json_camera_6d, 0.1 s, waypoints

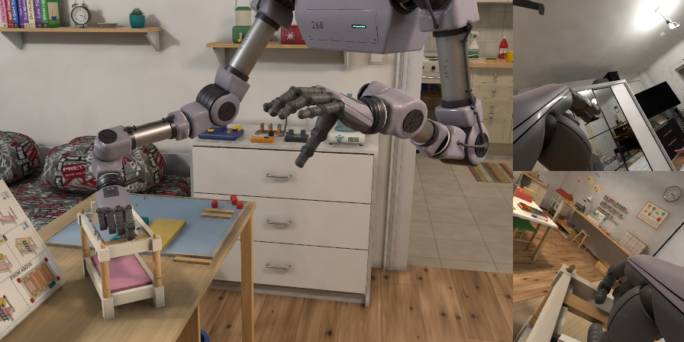R -298 164 1296, 15 99 -3, 28 -7 -96, 13, tips 16 26 108, 23 65 109, 5 44 69, -11 41 61, -27 38 56. L 51 -58 905, -77 61 -16, 41 68 61, 96, tips 15 12 123, 26 -105 124, 5 -106 125, -16 -106 122, -40 -102 103. Base. Camera 679, 0 -96 -28
{"right": {"position": [-0.298, 0.164, 1.296], "rotation": [0.948, -0.134, 0.290, 0.283, -0.067, -0.957], "gripper": 0.013, "thumb": [0.016, 0.026, 0.108], "index": [0.023, 0.065, 0.109], "middle": [0.005, 0.044, 0.069], "ring": [-0.011, 0.041, 0.061], "little": [-0.027, 0.038, 0.056]}, "left": {"position": [0.051, -0.058, 0.905], "rotation": [-0.482, -0.400, 0.779, 0.414, 0.680, 0.605], "gripper": 0.096, "thumb": [0.015, 0.012, 0.123], "index": [0.026, -0.105, 0.124], "middle": [0.005, -0.106, 0.125], "ring": [-0.016, -0.106, 0.122], "little": [-0.040, -0.102, 0.103]}, "base": [0.000, 0.000, 0.000]}

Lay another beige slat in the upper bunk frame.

{"right": {"position": [-0.297, 0.163, 1.295], "rotation": [0.948, -0.134, 0.289, 0.283, -0.067, -0.957], "gripper": 0.013, "thumb": [0.016, 0.027, 0.108], "index": [0.022, 0.065, 0.109], "middle": [0.005, 0.043, 0.074], "ring": [-0.011, 0.040, 0.065], "little": [-0.027, 0.037, 0.059]}, "left": {"position": [0.051, -0.058, 0.906], "rotation": [-0.482, -0.401, 0.779, 0.414, 0.679, 0.606], "gripper": 0.096, "thumb": [0.015, 0.012, 0.123], "index": [0.026, -0.105, 0.124], "middle": [0.005, -0.106, 0.125], "ring": [-0.016, -0.106, 0.122], "little": [-0.040, -0.102, 0.103]}, "base": [0.000, 0.000, 0.000]}
